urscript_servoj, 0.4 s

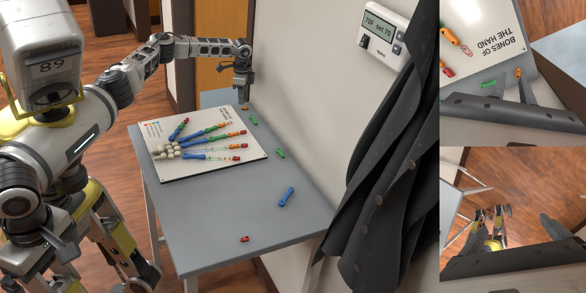R joints 6 112 27 127 -52 100 -135, 265 -305 295, 0 0 -100, 0 -100 0, 110. L joints 103 97 -111 61 -87 79 151, 264 706 59, 4 2 -100, -11 99 1, 27. Torso joints 413. Base. Camera 668 -577 910, -28 73 -63, 93 37 1
servoj([0.1016, 1.9619, 0.4774, 2.2215, -0.8993, 1.7487, -2.3502]) # right
rq_move(0) # right
servoj([1.7942, 1.6930, -1.9344, 1.0692, -1.5164, 1.3874, 2.6276]) # left
rq_move(193) # left
set_torso([0.413])
set_base([0.000, 0.000, 0.0000])

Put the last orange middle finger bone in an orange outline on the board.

servoj([0.1014, 1.9609, 0.4766, 2.2225, -0.9004, 1.7486, -2.3496]) # right
servoj([1.7479, 1.6092, -2.0037, 0.9284, -1.4228, 1.3095, 2.7581]) # left
